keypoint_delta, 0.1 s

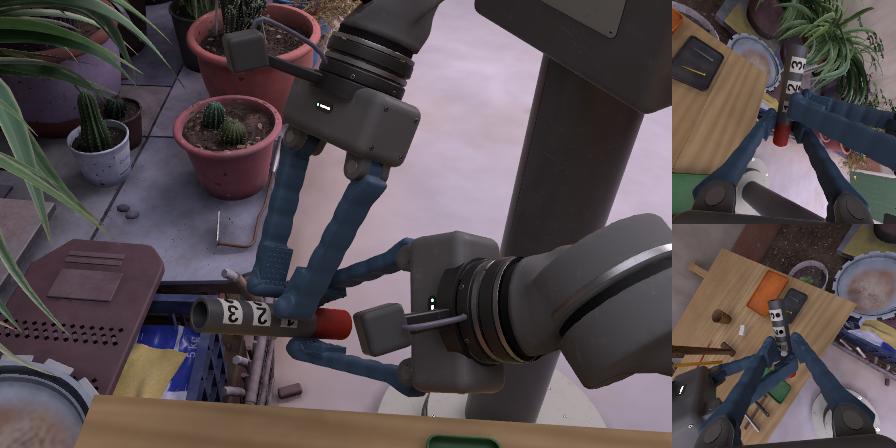R -41 385 351, -35 79 -49, -60 21 77, 22. L -20 422 349, -70 58 43, 1 -58 81, 24. Camera 637, 0 67 74, 100 0 0

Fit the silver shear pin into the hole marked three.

R500501500487505517513496483 L500500500500513481500485519
